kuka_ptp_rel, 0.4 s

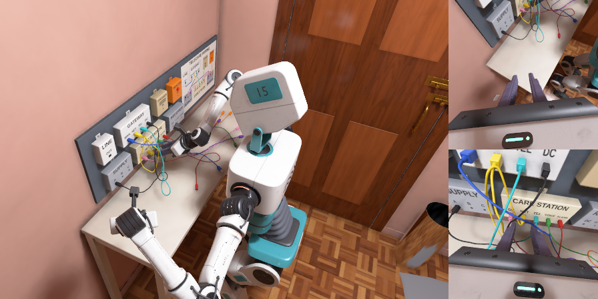R joints 126 8 -115 113 -117 72 113, 526 6 149, 79 1 -62, 1 -100 0, 41. L joints 137 103 -93 109 -61 104 -30, 330 419 234, 38 -45 -81, -77 -64 0, 31. Torso joints 247. Base. Camera -147 877 1117, 29 -70 -66, -90 -43 6

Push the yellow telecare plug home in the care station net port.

R: PTP_REL {A1 -1.23, A2 -0.42, A3 -0.88, A4 -0.52, A5 -1.44, A6 -0.36, A7 0.64}
